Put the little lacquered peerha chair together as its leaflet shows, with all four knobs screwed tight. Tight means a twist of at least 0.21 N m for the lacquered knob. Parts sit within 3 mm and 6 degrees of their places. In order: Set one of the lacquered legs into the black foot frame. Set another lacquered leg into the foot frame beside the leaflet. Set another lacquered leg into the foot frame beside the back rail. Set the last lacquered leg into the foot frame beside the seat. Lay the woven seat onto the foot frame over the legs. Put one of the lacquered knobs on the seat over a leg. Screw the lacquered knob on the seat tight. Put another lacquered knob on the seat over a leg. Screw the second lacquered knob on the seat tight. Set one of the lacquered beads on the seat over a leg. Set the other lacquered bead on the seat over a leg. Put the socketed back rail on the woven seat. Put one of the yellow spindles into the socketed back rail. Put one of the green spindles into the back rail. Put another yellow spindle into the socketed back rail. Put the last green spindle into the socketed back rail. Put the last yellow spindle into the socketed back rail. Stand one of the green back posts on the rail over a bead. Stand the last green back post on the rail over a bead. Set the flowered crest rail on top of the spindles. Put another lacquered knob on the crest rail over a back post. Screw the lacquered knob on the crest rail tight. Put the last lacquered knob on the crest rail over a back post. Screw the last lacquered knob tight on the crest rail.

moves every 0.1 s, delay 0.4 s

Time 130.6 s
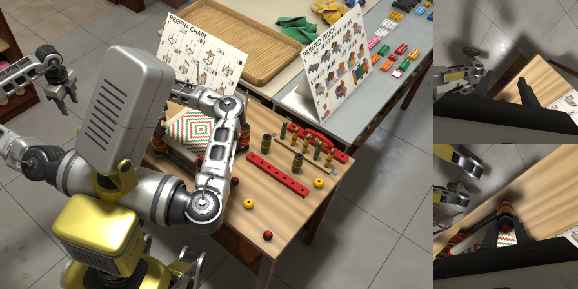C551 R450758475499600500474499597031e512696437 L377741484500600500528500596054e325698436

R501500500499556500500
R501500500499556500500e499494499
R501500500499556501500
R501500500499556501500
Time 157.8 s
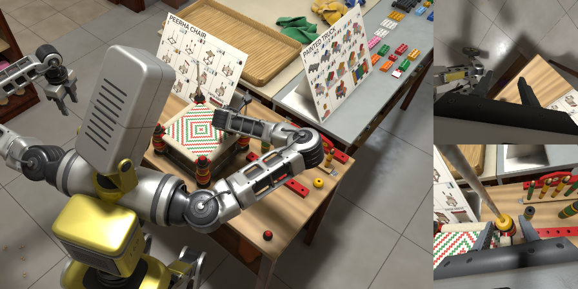C551 R529752474541572556581500441054e559690399 L377741484500600500528500596054e325698436

R531493458500523500500
R544493478500519500500
R552494498499513500500e512504466
R554496511499508500500e508503472
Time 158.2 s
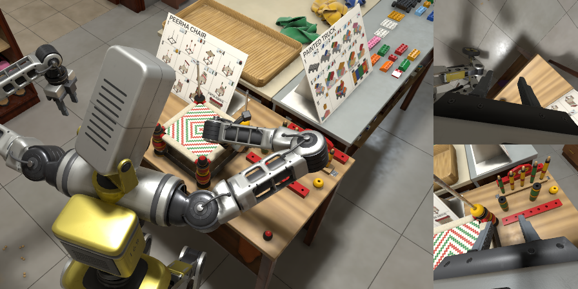C551 R531749451557572541558500419054e561688394 L377741484500600500528500596054e325698436

R552500515500505500500
R552508512500504499500
R550518505500503499500
R544528497
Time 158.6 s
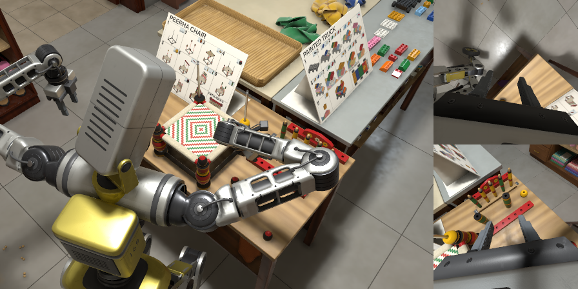C551 R550746444564572526537500407054e566690380 L377741484500600500528500596054e325698436

R538537490
R533542485500500500500
R529543483
R526543483
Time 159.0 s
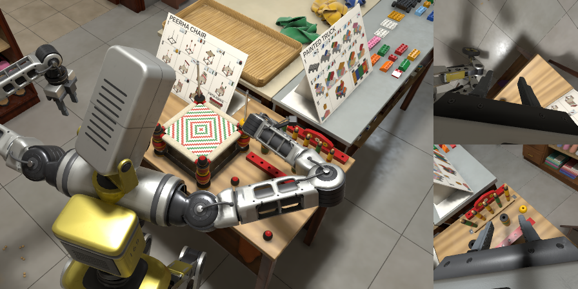C551 R571751447566572522531500405054e568696372 L377741484500600500528500596054e325698436

R522537486e501516487 Le500499500
R516528491
R509517496
R503507499
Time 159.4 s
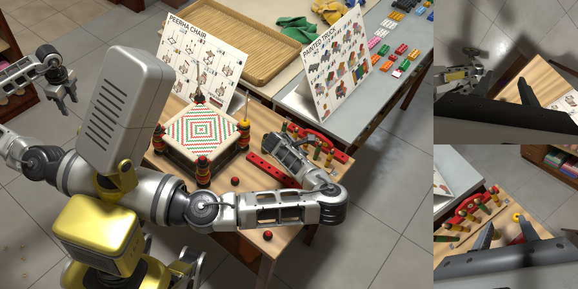C551 R585768441566572522531500405054e569703365 L377741484500600500528500596054e325698436

hold
R500500500
hold
hold
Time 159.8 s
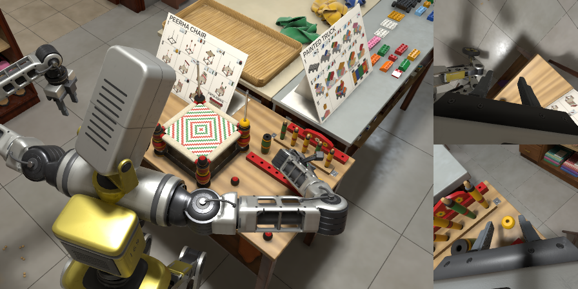C551 R591779438566572522531500405054e569706364 L377741484500600500528500596054e325698436

hold
R503509501
R506518502
R508523502
R507523503
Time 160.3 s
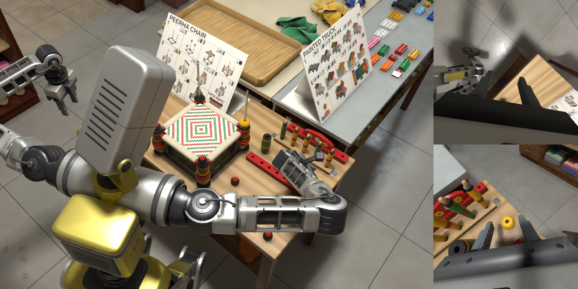C551 R591779438566572522531500405054e569706363 L377741484500600500528500596054e325698436

R506518502
R504512501
R502506500
hold
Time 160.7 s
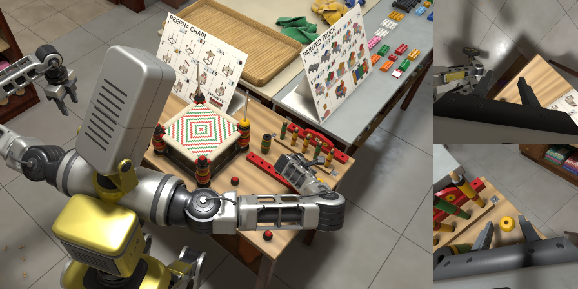C551 R594787439566572522531500405054e569708368 L377741484500600500528500596054e325698436

hold
hold
R500500500500500500474
hold
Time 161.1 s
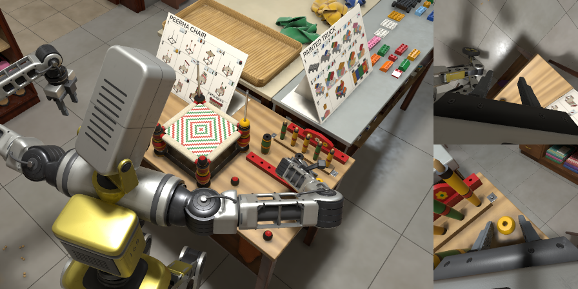C551 R595791439566572522531500405054e569709369 L377741484500600500528500596054e325698436

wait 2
R499494501
R497483502
R492471506
R486461510
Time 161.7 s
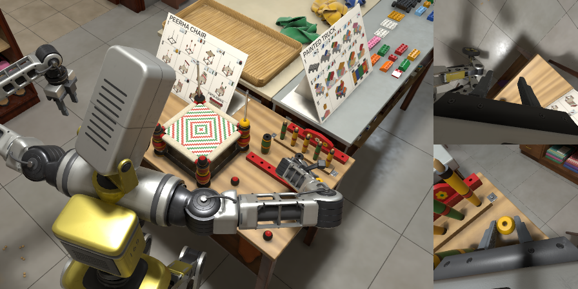C551 R595791439566572522531500405037e569709369 L377741484500600500528500596054e325698436

R481455514
R479453515
R478453516e499486509
R478453516e499485512
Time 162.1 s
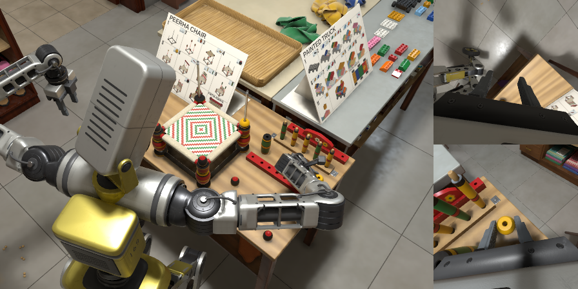C551 R593782441566572522531500405037e569707367 L377741484500600500528500596054e325698436

R478453516e498485515
R478454516500500500500e497485517
R477454517500499500500e496483518
R476455518500497500500e495482518
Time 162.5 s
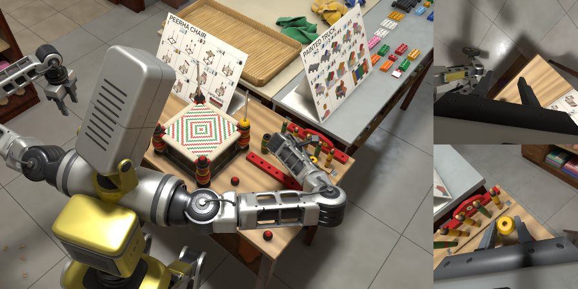C551 R584762447566572522532500405037e569702370 L377741484500600500528500596054e325698436

R473458521500493500500e494481518
R470461523500490500500
R466465526500486500500
R464468528500482500500
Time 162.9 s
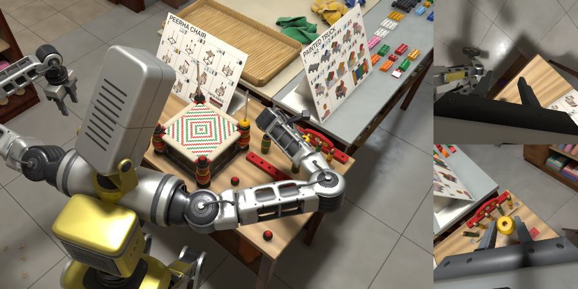C551 R574742454566572523533500405037e568695377 L377741484500600500528500596054e325698436

R462470529500480500500
R460472530501479500500
R459473531501477500500e489485516
R459473531500477500500e488484516
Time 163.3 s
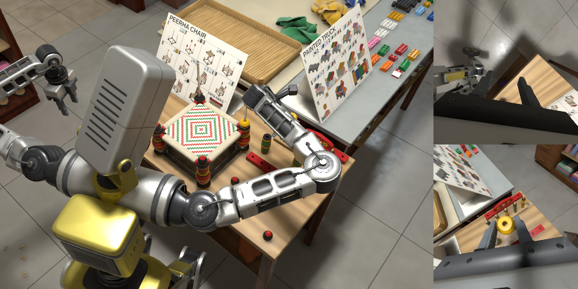C551 R561726464561572534548500412037e564688385 L377741484500600500528500596054e325698436

R458474530500478500500e487486518
R457477530500479500500
R457481531501482500500
R456486531501486500500
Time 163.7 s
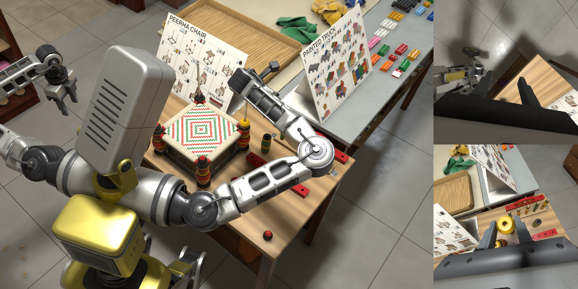C551 R544714477547572551574500432037e560682393 L377741484500600500528500596054e325698436

R455493532500490500500e475492530
R455498531500493500500e470492532
R456502531e467495533
R456506531e464499533
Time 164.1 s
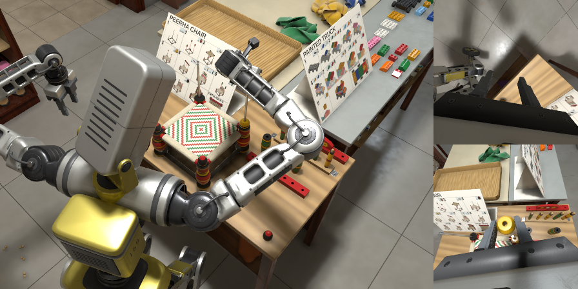C551 R525705490531572562590500455037e552678403 L377741484500600500528500596054e325698436

R457507531e461501531
R458507530e459502528
R464506526e463503522
R473504519
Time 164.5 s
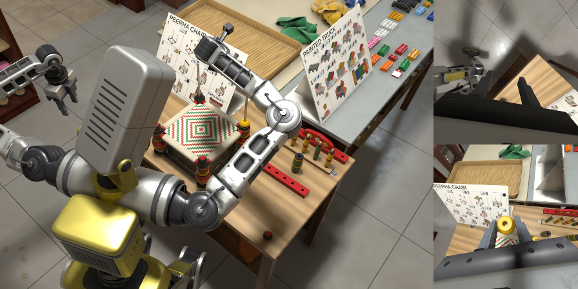C551 R506704504526572564593500463037e538675418 L377741484500600500528500596054e325698436

R485503511
R494500504
hold
hold
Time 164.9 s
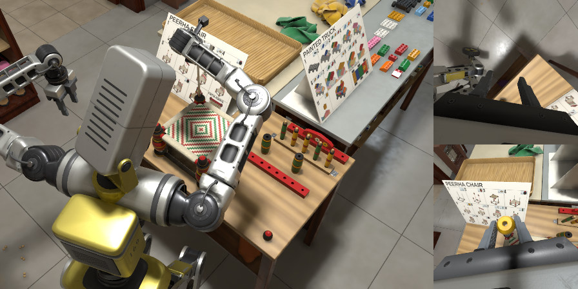C551 R490707516526572564593500463037e522677428 L377741484500600500528500596054e325698436

R501500500
hold
hold
R500500500
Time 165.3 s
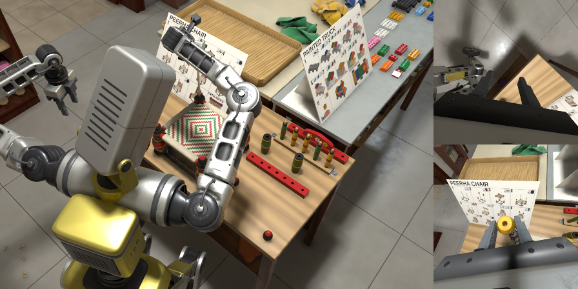C551 R487708517526572565593500463037e521677428 L377741484500600500528500596054e325698436

hold
R500504501
R501512502
R501516502
R501514501
R500510500499499500500
R500509499
R500515500500500500500
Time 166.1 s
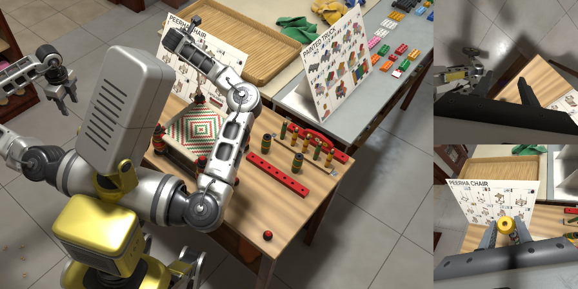C551 R488711518526572565593500463037e521679429 L377741484500600500528500596054e325698436

R500524500
R500533500e503512503
R500539500e503513503
R500543500
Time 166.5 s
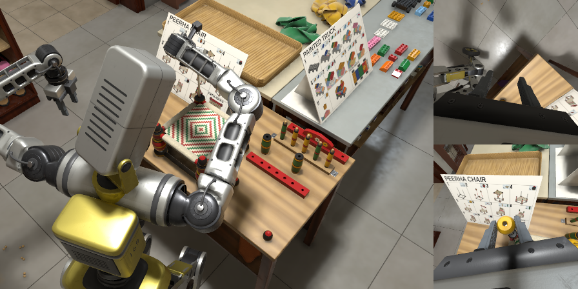C551 R488715518525572564593500464037e522681430 L377741484500600500528500596054e325698436

R500544500
R500543500
R500543500
R499538500e499518503
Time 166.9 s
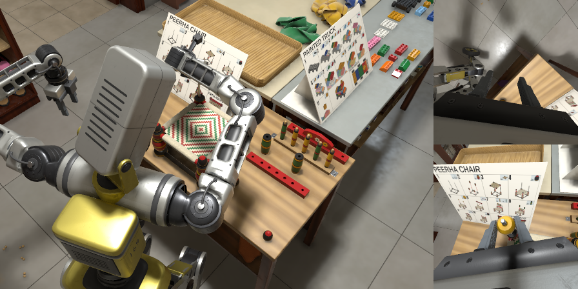C551 R488730518526572565593500463037e523687431 L377741484500600500528500596054e325698436

R500529500e498511502
R500519499
R500513499
R499508500
